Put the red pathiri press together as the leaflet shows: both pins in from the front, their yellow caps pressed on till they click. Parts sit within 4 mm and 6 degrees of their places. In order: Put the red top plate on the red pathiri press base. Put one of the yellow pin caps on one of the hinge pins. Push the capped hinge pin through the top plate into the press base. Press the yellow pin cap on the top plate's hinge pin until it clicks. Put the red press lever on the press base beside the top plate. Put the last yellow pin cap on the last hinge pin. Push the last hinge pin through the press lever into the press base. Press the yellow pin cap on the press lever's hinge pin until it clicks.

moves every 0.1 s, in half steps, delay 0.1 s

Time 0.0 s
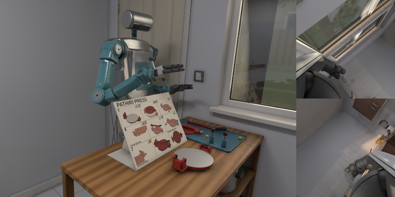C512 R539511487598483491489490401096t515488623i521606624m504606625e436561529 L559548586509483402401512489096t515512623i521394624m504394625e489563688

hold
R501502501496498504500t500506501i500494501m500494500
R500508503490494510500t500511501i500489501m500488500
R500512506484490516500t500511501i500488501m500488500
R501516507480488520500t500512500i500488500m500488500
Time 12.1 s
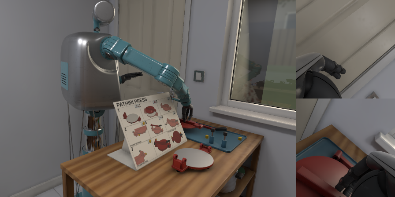C512 R564596564495600504565501576009t514529624i523551626m505554625e524520483 L478535637592483466467511406096t515512623i521394624m504394625e363563600

R451420559500494500500e514480515 L472498556
R445424565502494501500e514488526 L478502545
R442430568500494500500t505526491e513492534 L487502525
R441436570499494502500e515494546
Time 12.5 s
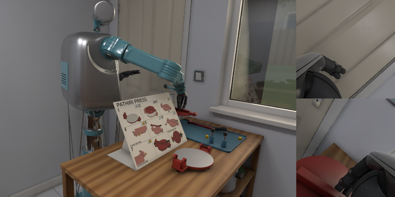C512 R555580576495600504562500579009t514529624i523551626m505554625e526516485 L472533648592483466467511406096t515512623i521394624m504394625e356561612

R440444574499492502500e515498554
R438456573500492500500e513502560
R442468568500492500500e508504560
R449482560500494500500e503506556
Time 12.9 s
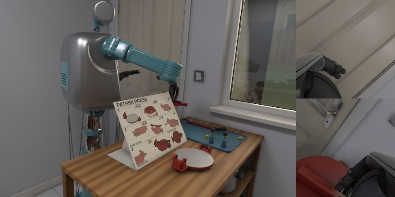C512 R542569591494600504558500582009t515529624i523551626m505553625e529516496 L471533649593483466468511406096t515512623i521394624m504394625e356560614

R459490549502496501500e500508547
R468494537502496501500e499506538
R482496521e501502522
Re501498509
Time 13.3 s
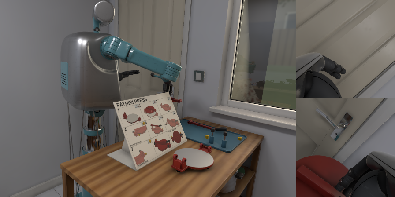C512 R533567602494600504554500584009t515529624i523551626m505553625e529518506 L471533649593483466468511406096t515512623i521394624m504394625e355560614

hold
hold
Rt506526491i496482491 B498500501
R498496499 B492501506
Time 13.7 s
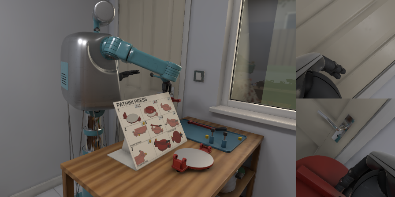C512 R532567603494600504554500584009t515529624i523551626m505553625e529517507 L471533649593483466468511406096t515512623i521394624m504394625e355560614

B482501513
B473501520
L493498497 B464501527
B456502532
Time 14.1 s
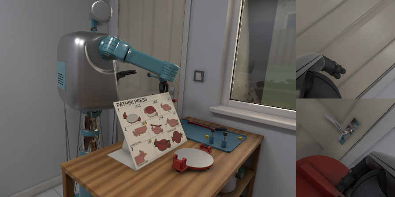C512 R524568604494600504551500586008t517529624i522552626m505552625e525518507 L462533648594483469471511405096t515512623i521394624m504394625e347560608

B449502537
B444502542
B439501545
B435501548
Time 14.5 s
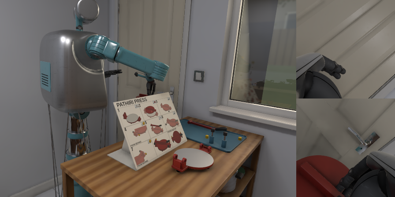C512 R500567603493600503541500591008t517529624i522552626m505552625e512518508 L433533640597483480482511402096t515512623i521394624m504394625e324560588

B433501550
B432501551
B432501550
B433501549
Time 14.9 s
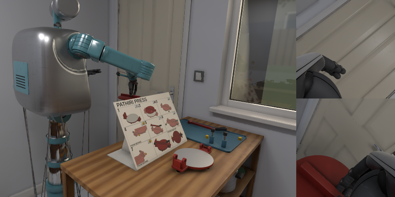C512 R468567597493600502527500596008t517529624i522552626m505552625e494518505 L396533624598483495497511401096t515512623i521394624m504394625e296560556

Rt503526491 B436501547
B441502544
B446502540
B452501535
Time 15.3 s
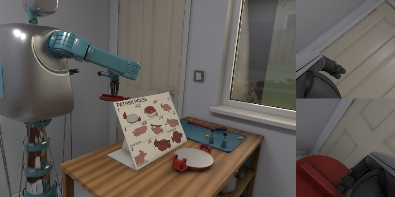C512 R438567587493600501513500599008t517529624i522552626m505552625e477518500 L363533603598483509511512401096t515512623i521394624m504394625e274560521

B459501530
B468501524
B476501518
B485501511
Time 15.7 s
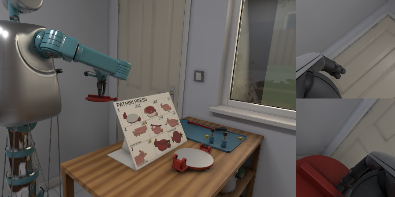C512 R419567578493600501503500600008t517529624i522552626m505552625e467518495 L344533587597483518521512403096t515512623i521394624m504394625e262560497

B493501505
B493499506
B484495513
B472491523
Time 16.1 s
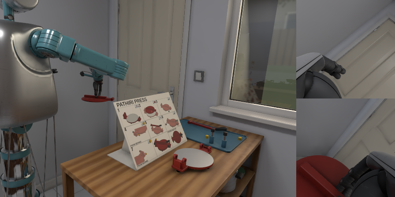C512 R415567576493600500501500600008t517529624i522552626m505552625e464518494 L339533583596483521523511403096t515512623i521394624m504394625e260560491

R498490491500500500500 B460487531
B451484538
B445482543
B441480546
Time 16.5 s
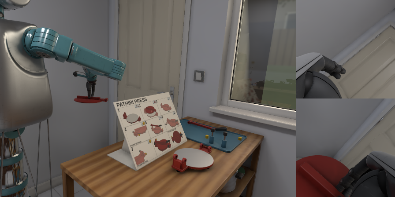C512 R405567565493600499492500600008t517529624i522552626m505552625e461517488 L328533565594483529531511406096t515512623i521394624m504394625e257560466

B440479547
Rt502526491 B441480547
B445482544
B452484539
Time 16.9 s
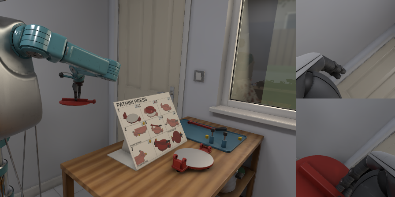C512 R390567545493600498478500597008t517529624i522552626m505552625e457517476 L314533534589483542545512411096t515512623i521394624m504394625e258560426

B460486532
R501498502 B470490524
B481494515
B492498507
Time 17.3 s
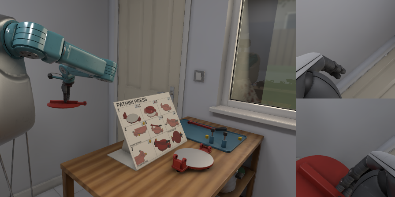C512 R382567529493600498468500595008t516529624i522551626m505552625e455517468 L308533511584483551553512416096t515512623i521394624m504394625e263560399

B497498502
B494495503
B488491506
B483487508
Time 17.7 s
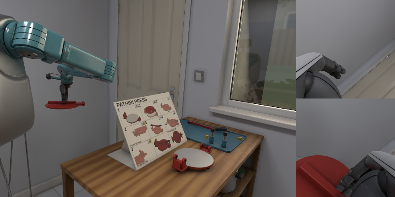C512 R381568528493600497467501594008t516529624i522551626m505552625e455518467 L307534508583483553555511417096t515512623i521394624m504394625e264560394

B478484510
B473480513
B469477515
B465474517
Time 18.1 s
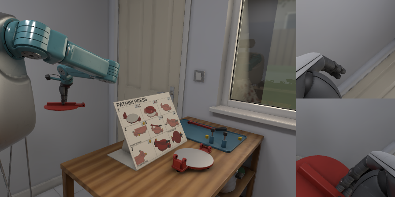C512 R384568519493600497464500593008t516529624i522551626m505552625e460518461 L310533497582483555557511419096t515512623i521394624m504394625e271560382

B462471519
B458467521
B455465522
B452463523
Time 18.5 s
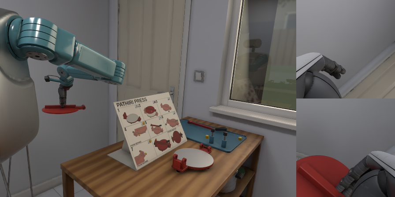C512 R389567504494600497458500591008t516529624i522551626m505552625e469518450 L317533478578483560562511422096t515512623i521394624m504394625e285560361

B450461525
B448459526
B446458527
B445457527
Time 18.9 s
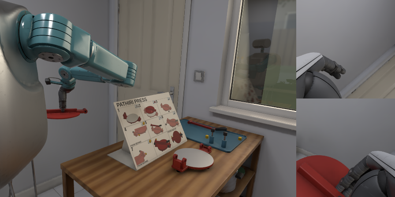C512 R399567484494600496452500588008t516529624i522551626m505552625e482518437 L329533453574483566568511427096t515512623i521394624m504394625e305560334

B444456528
B443455528
B443455528
B443455528
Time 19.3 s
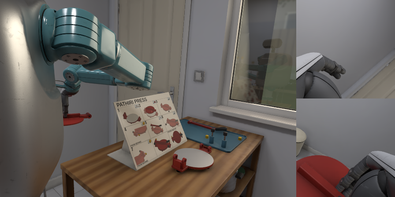C512 R409567466494600496445500584008t516529624i522551626m505552625e498518423 L342533429568483571573511432096t515512623i521394624m504394625e330560305

B444456528
B445457528
B446458527
B448459525
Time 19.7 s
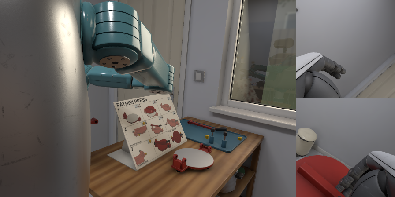C512 R425567443494600495437500578008t516529624i522551626m505552625e515518410 L362533400561483577579511440096t515512623i521394624m504394625e358560279

B450461524
B453464523
B456466522
B459468520
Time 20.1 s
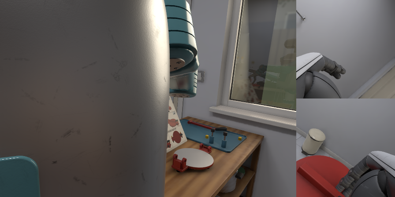C512 R439567426495600495432500573008t516529624i522551626m505552625e531518400 L379533379555483582583512446096t515512623i521394624m504394625e385560257

B463471518
B467475516
B471478515
B475481513
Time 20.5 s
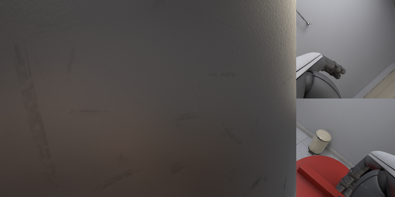C512 R450567414495600495428500569008t516529624i522551626m505552625e544518394 L393533363551483585586512451096t515512623i521394624m504394625e406560243

B480485510
B484488507
B489492505
B494496503
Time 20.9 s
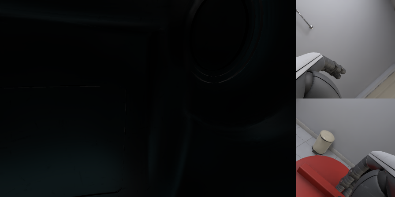C512 R457567408495600494425500567008t516529624i522551626m505552625e551518391 L401533355548483586588512454096t515512623i521394624m504394625e418560235

B497496501
B496490500
B492479500
B486467500
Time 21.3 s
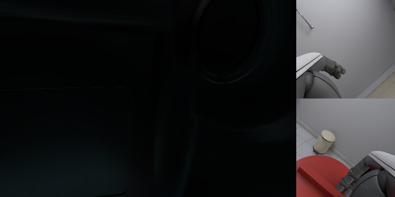C512 R458567407496600494425500566008t516529624i522551626m505552625e553518390 L403533354547483586588511454096t515512623i521394624m504394625e421560234

B481457500
B478450500
B476445500
B475442500
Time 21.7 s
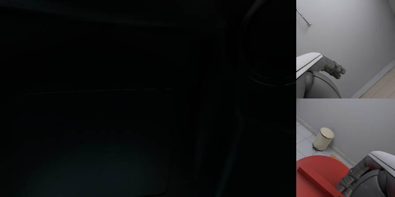C512 R475567408495600494425500566008t516529624i522551626m505552625e572517392 L420533355548483586588511454096t515512623i521394624m504394625e440560235

B476442500
B477445500
B479451500
B482458500
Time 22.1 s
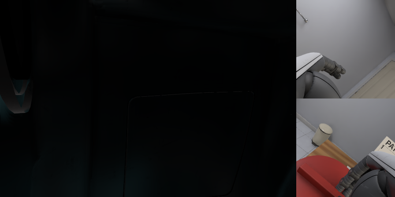C512 R506567411495600494425500566008t516529624i522551626m505552625e600518394 L451533358547483586588512454096t515512623i521394624m504394625e468560238

B486467500
B490478500
B495489500
R494496499500500498500 B500495500
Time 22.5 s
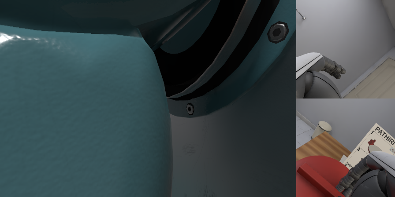C512 R523567412495600494425500566008t516529624i522551626m505552625e616518395 L468533359547483586588512454096t515512623i521394624m504394625e484560239

B503492500
B506482500
B508472500
B510464500
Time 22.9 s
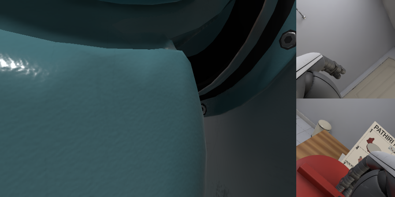C512 R525567414496600495425501566008t516529624i522551626m505552625e619518398 L469533361547483586588511454096t515512623i521394624m504394625e488560241

B512457500
B513450500
B515445500
B517440500
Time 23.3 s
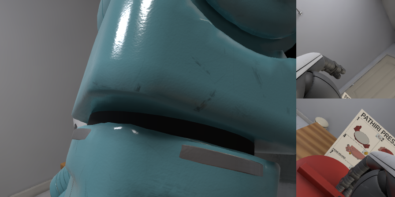C512 R539567427496600495425501566008t516529624i522551626m505552625e633517411 L484533374547483586588511454096t515512623i521394624m504394625e501560254

B518437500
B518435500
B518435500
R500494498 B518435500
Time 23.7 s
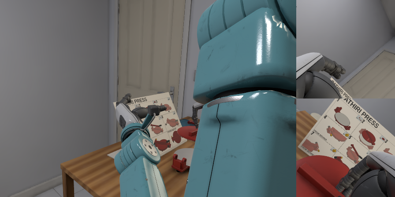C512 R560568447496600495425501566008t516529624i522551626m505552625e654517430 L505533394547483586588511454096t515512623i521394624m504394625e522560274

B518436500
B518438500
B516442500
B515447500
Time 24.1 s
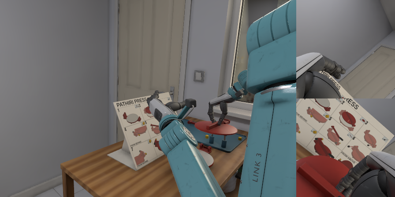C512 R582567467496600494425500566008t516529624i522551626m505552625e676517450 L527533414547483586588511454096t515512623i521394624m504394625e544560294

B513453500
B511459500
B509467500
B507475500
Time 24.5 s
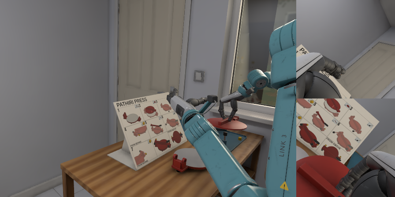C512 R598567482496600494425500566008t516529624i522551626m505552625e692517465 L543533429547483586588511454096t515512623i521394624m504394625e560560309

B505483500
B503492500
hold
hold
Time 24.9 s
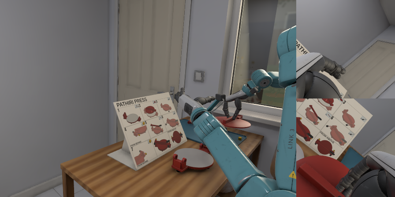C512 R604567488496600494425500566008t516529624i522551626m505552625e698517471 L549533435547483586588512454096t515512623i521394624m504394625e566560315

hold
hold
hold
hold
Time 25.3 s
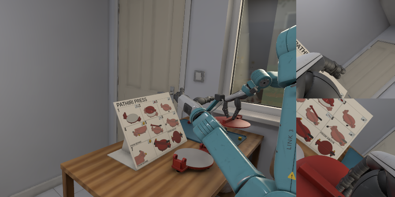C512 R604567487496600495425500566008t516529624i522551626m505552625e698517471 L549533435547483586588511454096t515512623i521394624m504394625e566560315

hold
R485504491502500500500
R471514482502500502500
R456524473504498503500
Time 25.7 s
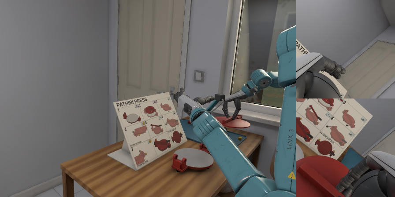C512 R603568487496600495425500566008t516529624i522551626m505552625e697518471 L549533435547483586588511454096t515512623i521394624m504394625e566560315

R446526471505498505500
R437532465505500505500
R432538460507500505500
R423542455507498505500
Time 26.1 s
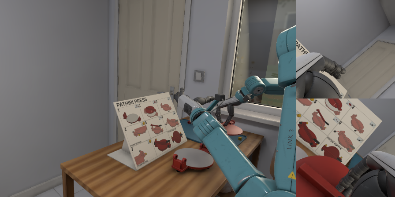C512 R592575481493600498425496566008t516529624i522551626m505552625e687524469 L549533435547483586588511454096t515512623i521394624m504394625e566560315

R417544453507498505500e426534471
R417546453507498507500e423532467
R419546454507498507500e426532461
R428538460507498505500e434528461
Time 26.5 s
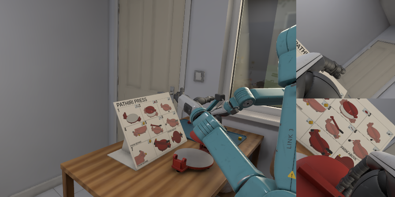C512 R577584473490599502424491565008t516529624i522551626m505552625e672532463 L549533435547483586588511454096t515512623i521394624m504394625e566560315

R440530464507498505500e444522463
R452524472505500505500e455516469
R463518479503500505500e464510475
R480508488
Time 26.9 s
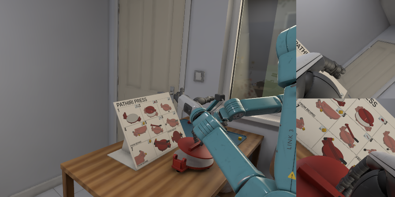C512 R561593465485599507424485563008t516528624i522551626m505552625e659537455 L549533435547483586588511454096t515512623i521394624m504394625e566560315

hold
hold
hold
R498498500502502498500
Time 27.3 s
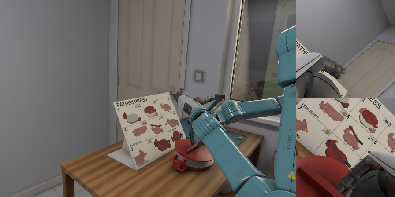C512 R559595463484598507424483563008t516528624i522551626m505552625e657538453 L549533435547483586588511454096t515512623i521394624m504394625e566560315

R498504500504502499500
R500510500
R502512500502502500500
R500506500500504500500
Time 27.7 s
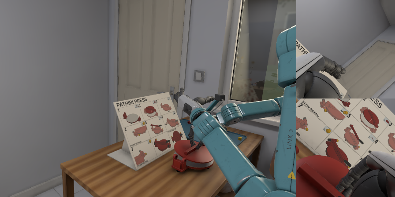C512 R559597463485598509425482564008t516528624i522551626m505552625e656539452 L549533435547483586588511454096t515512623i521394624m504394625e566560315

R500500498500506500500
R500496500500508500500
R500496500498508500500
R498500502493504493500
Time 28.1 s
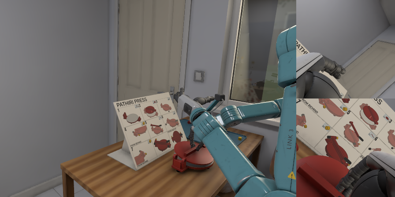C512 R559598463485598510428482567008t516528624i522551626m505552625e655540450 L549533435547483586588511454096t515512623i521394624m504394625e566560315

R498506502489500486500
R495508503487498485500
R495510503488496488500
R500508502493496493500
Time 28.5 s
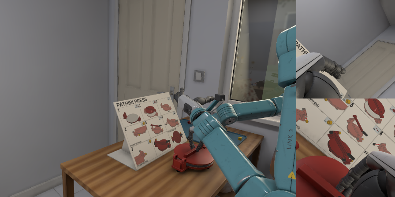C512 R558600464493600503427493568008t516528624i522551626m505552625e652538449 L549533435547483586588511454096t515512623i521394624m504394625e566560315

R500508500
R500506500500498500500
R500504498
hold
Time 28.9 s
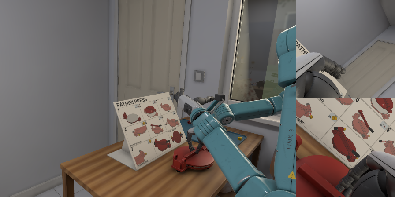C512 R558603464496600500426497567008t516528624i522551626m505552625e650537448 L549533435547483586588511454096t515512623i521394624m504394625e566560315

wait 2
R500500500t502514496i499491496m500496498
Rt499500500i500499500m500499500
Rt500499500i500501500m500501500
Rt500499500i499501500m500502500
Rt500499499i500502499m500502499
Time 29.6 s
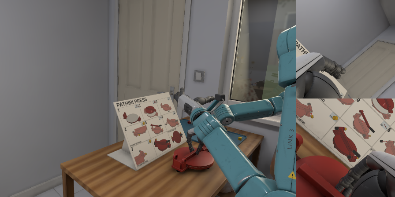C512 R558603464496600500425497567012t516526625i522553626m505553625e650538448 L549533435547483586588511454096t515512623i521394624m504394625e566560315

Rt500498500i500503500m500503500
Rt500494499i500516500m500511500
Rt500497500i499512500
Rt500501500m499508500
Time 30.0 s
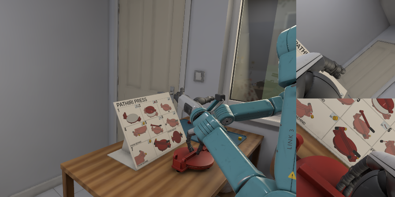C512 R558603464496600500425497567019t516524624i522558626m505558625e650538448 L549533435547483586588511454096t515512623i521394624m504394625e566560315

Rt500504500
R500494500t500505500
R500482500
R500468500
